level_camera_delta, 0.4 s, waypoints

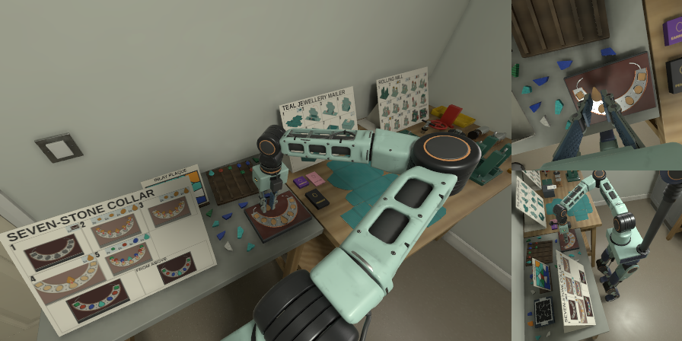R 43 626 490, -1 100 1, 90 0 43, 22. Base. Head -29 43. Camera 1557, 0 68 73, 100 0 0

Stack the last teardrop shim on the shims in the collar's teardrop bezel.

R552508469500496499499 B500500500
